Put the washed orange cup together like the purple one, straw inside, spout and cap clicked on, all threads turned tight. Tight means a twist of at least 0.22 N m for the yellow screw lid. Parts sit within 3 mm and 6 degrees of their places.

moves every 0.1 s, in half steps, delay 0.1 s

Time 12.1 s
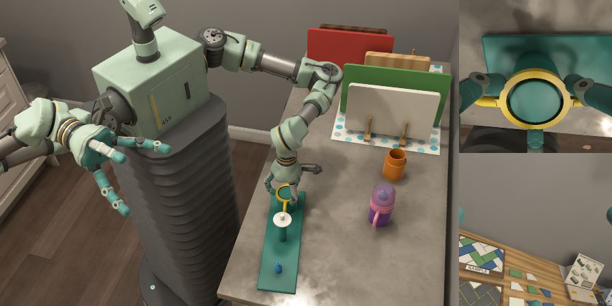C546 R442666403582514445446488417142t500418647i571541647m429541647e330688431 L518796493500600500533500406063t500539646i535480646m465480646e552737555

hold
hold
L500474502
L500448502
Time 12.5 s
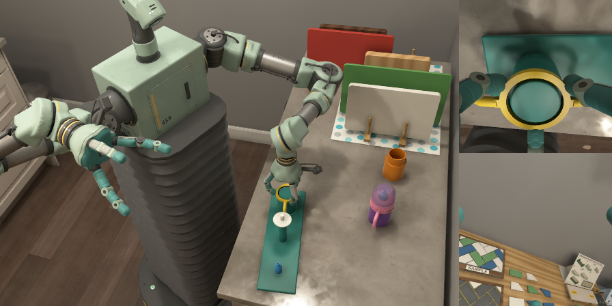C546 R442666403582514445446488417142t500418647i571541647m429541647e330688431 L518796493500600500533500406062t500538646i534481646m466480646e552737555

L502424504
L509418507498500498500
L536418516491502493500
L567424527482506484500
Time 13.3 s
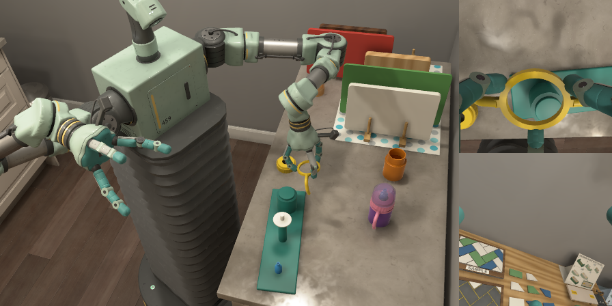C546 R442666403582514445446488417142t500418647i571541647m429541647e330688431 L537773499519596481526477406062t500538646i534481646m466480646e557721570

L644478551490506463500
L646482549501506474500
L648486548513506491500
L648492546521506506500
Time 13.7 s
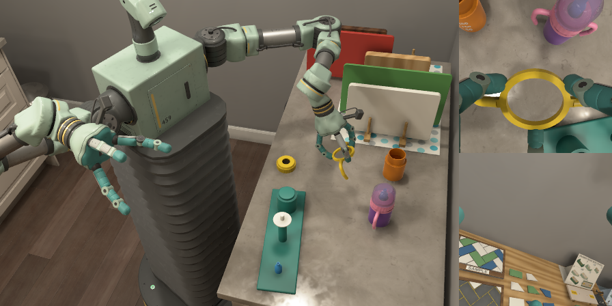C546 R442666404582514445446488417142t500418647i571541647m429541647e330688431 L564769508537589475516467407062t500538646i534481646m466480646e556718590

L637494543526506521500
L623496539528506533500
L606498533526506537500
L594500528520504536500
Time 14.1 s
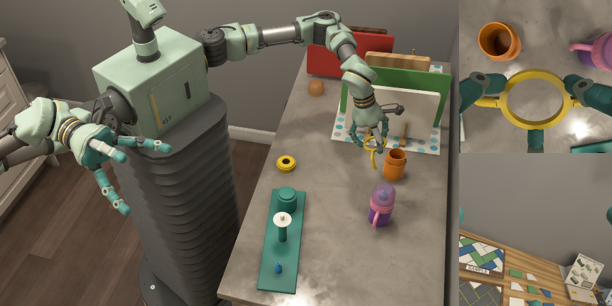C546 R442666404582514445446488417142t500418647i571541647m429541647e330688431 L588769515523597489516485402062t500538646i534481646m466480646e555714592

L585502527515504531500
L579504526513504527500
L565510523510504519500
L550516519505504511500
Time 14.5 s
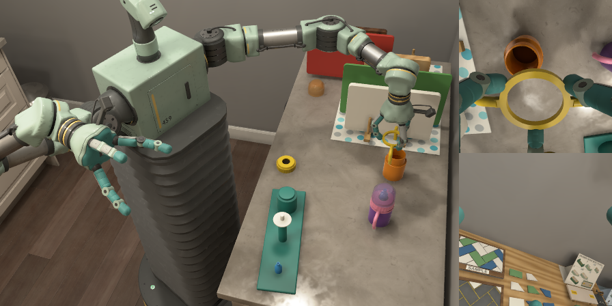C546 R442666404582514445446488417142t500418647i571541647m429541647e330688431 L603770520503600498515498401062t500538646i534481646m466480646e557711579

L530512513
hold
hold
hold
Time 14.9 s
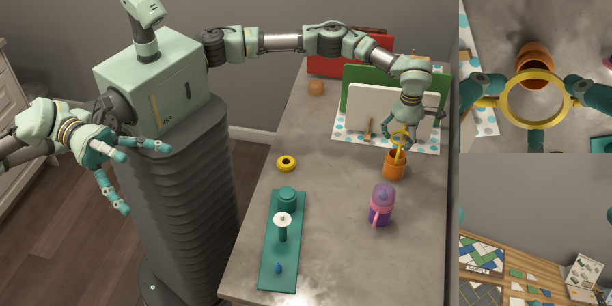C546 R442666404582514445446488417142t500418647i571541647m429541647e330689431 L608772522500600499513499401062t500538646i534481646m466480646e557711571

hold
L498498502
hold
L498498500
L498498500
Li477512492m523512492
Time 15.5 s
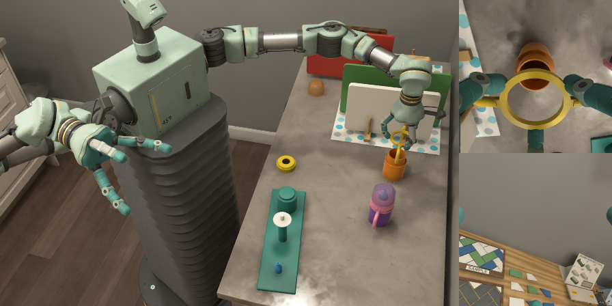C546 R442666404582514445446488417142t500418647i571541647m429541647e330689431 L608772522500600499514499401062t500538646i534481646m466480646e557711571

hold
hold
L494516505
L493536507
L493560507
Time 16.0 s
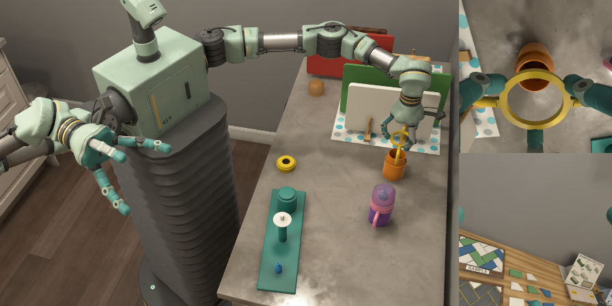C546 R442666404582514445446488417142t500418647i571541647m429541647e330689431 L608774522500600499513499401062t500538646i534480646m466480646e557712571

L494570505
L496564502
L496550502500500500500
L498526502
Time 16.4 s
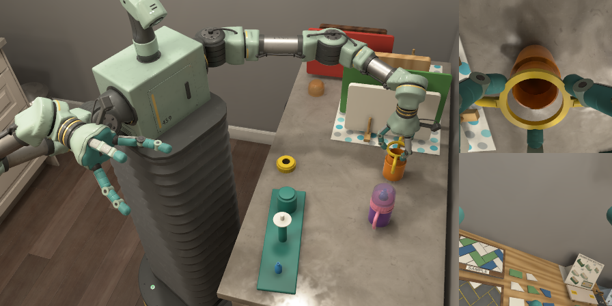C546 R442666404582514445446488417142t500418647i571541647m429541647e330689431 L607786522500600500513500401062t500538646i534480646m466480646e557718572

hold
hold
hold
hold
hold
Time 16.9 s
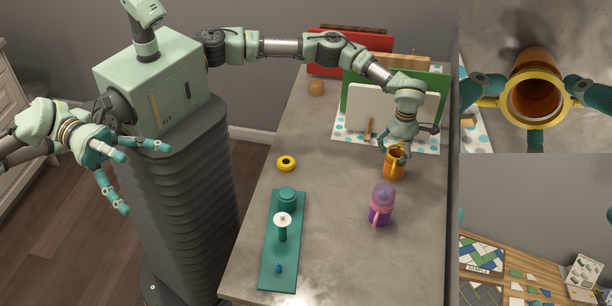C546 R442666404582514445446488417142t500418647i571541647m429541647e330689431 L607788522500600500514500401062t500538646i534480646m466480646e557720571

L496496502
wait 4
L498498502
L500500502
L498504500
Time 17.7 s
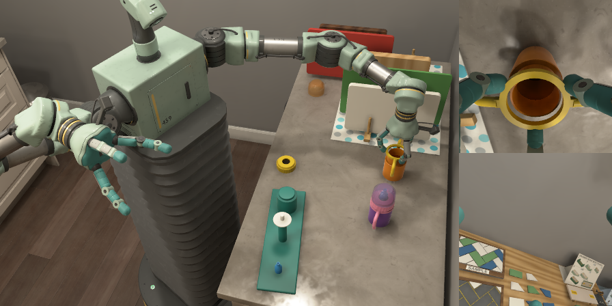C546 R442666404582514445446488417142t500418647i571541647m429541647e330689431 L607788522500600500514500401062t500538646i534480646m466480646e557720572

L498508500
L496510500
L498510502
L498510502i477511492m522514492
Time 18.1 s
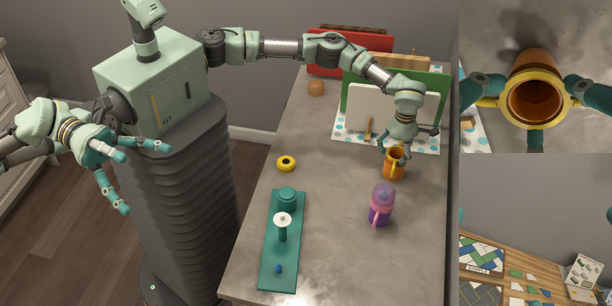C546 R442666404582514445446488417142t500418647i571541647m429541647e330689431 L607790522500600500513500401062t500538646i534480646m466480646e557721571

L498510502
L498512502
L498512502
L498512502
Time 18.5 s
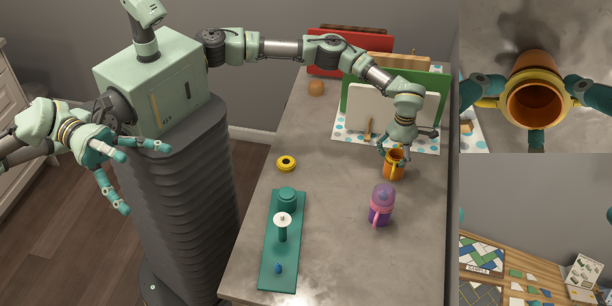C546 R442666404582514445446488417142t500418647i571541647m429541647e330689431 L607792522500600500513500401062t500538646i534480646m465481646e557722571

L496512502
L496510502
L496510502i478512493m524512492
L498508502500500500500
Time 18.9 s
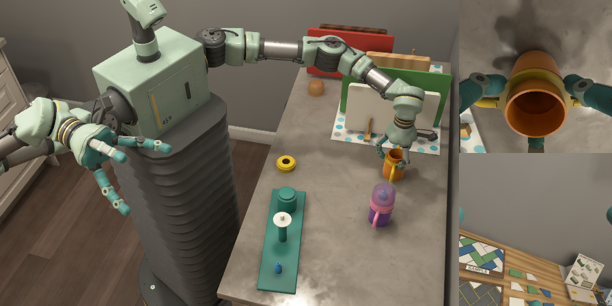C546 R442666404582514445446488417142t500418647i571541647m429541647e330689431 L607795522500600500513500401062t500538646i534480646m465481646e556724570

hold
L498498502
hold
hold
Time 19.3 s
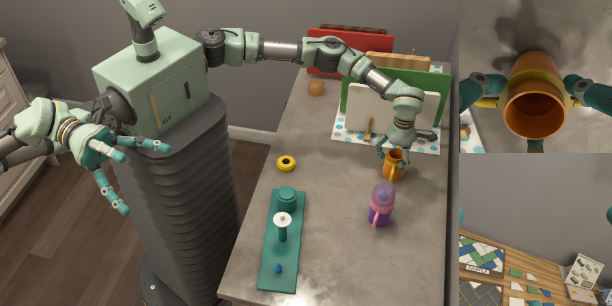C546 R442666404582514445446488417142t500418647i571541647m429541647e330689431 L607795522500600500514500401062t500538646i534480646m466480646e556724570

L498498502
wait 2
L498496502t500487497i483509495m518510495
Lt500496499i494503499m506504499
Lt500501500i501500500m499500500
Lt500502500i502499500m498499500
Lt500503500i502498500m498498500
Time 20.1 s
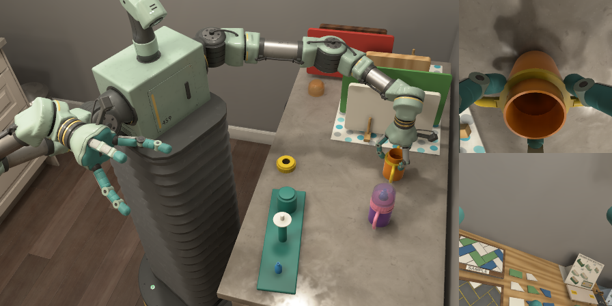C546 R442666404582514445446488417142t500418647i571541647m429541647e330689431 L607795522500600500514500401065t500540646i535480646m464479646e556724570

L498492502t500504500i503498500m497498500
L498474502t500505500i504498500m497498500
L496452500t500496500i497502500m504502500
L487432495500498498500t500488500i490506500m510506500
L475424489499498494500m510506500
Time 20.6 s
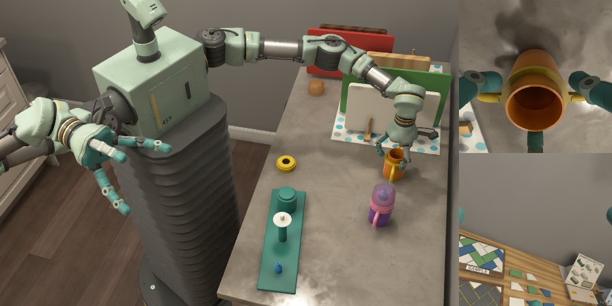C546 R442666404582514445446488417142t500418647i571541647m429541647e330689431 L607792522500600500513500401072t500544646i538478646m462478646e557722571

L453430477495496487500t500488500i490506500m510506500
L434442467490494479500t500488500i490506500m510506500
L419454460485494473500t500490500i490506500m510506500
L406462454480494466500t500495500i496502500m504503500
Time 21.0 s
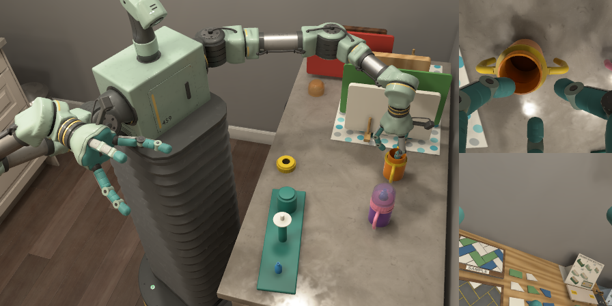C546 R442666404582514445446488417142t500418647i571541647m429541647e330689431 L601780518507600497515496401041t500527647i525485646m475485647e557716579

L395466445474494461500t500497500i496502500m504502500
L381474438468492463500t500496499i496502499m504503499
L372476431467492469500t500499500i500501500m501500500
L365484428470494483500i499501500m501500500
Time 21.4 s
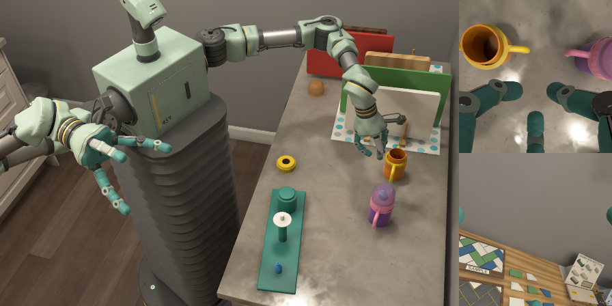C546 R442666404582514445446488417142t500418647i571541647m429541647e330689431 L584774509530594484516478404027t500521646i519489646m481489647e556717588

L365486424475494497500
L367490424481496508500
L369494426484496516500
L369496426486496520500
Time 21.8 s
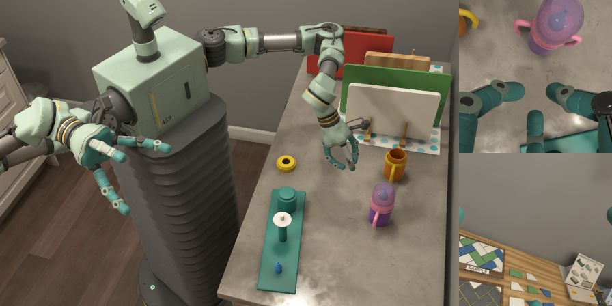C546 R442666404582514445446488417142t500418647i571541647m429541647e330688431 L561771495536588470519462409026t500521646i518490646m482489646e557720581

L369500428484496524500
L369502428484496524500
L369506428486498524500
L374506429490496519500
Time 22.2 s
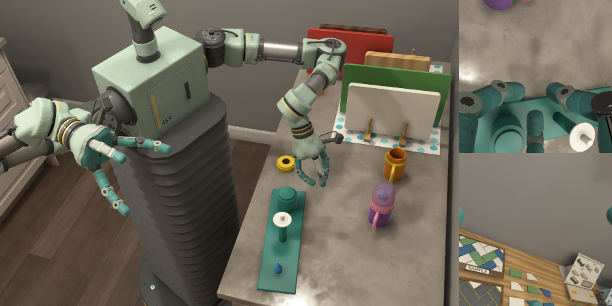C546 R442666403582514445446488417142t500418647i571541647m429541647e330688431 L537771481526589463526457414025t500521646i518490646m482489646e556724565

L380508433492496515500e472516390
L402508446495496509500e471502403
L425508460496496504500e475490422
L457504478e485490453
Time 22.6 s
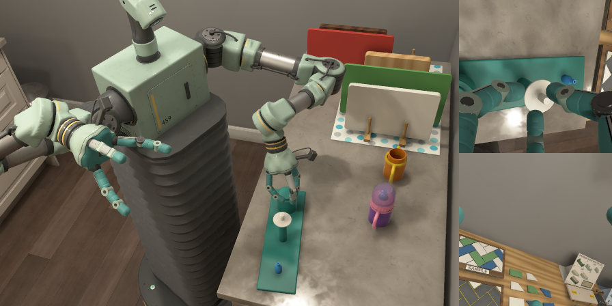C546 R442666403582514445446488417142t500418647i571541647m429541647e330688431 L516773469518589459532455417025t500521646i518490646m482489646e551727545

L481500492e491494477
Le497498494
hold
hold
